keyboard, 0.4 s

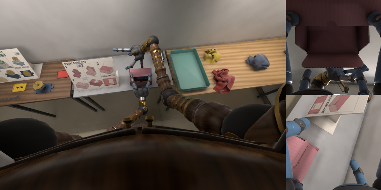R -128 792 634, -70 71 1, 5 3 100, 139, tips 0 -80 179, 146 0 158, 0 79 179, -152 0 151. L -19 899 501, -7 3 100, -71 70 -7, 190, tips 0 105 179, 105 0 179, 0 -105 179, -105 0 179. Base. Camera 1043, 0 93 37, 100 0 0

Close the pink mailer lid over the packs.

R> f1 s2 L> r1 w4 k4 x1
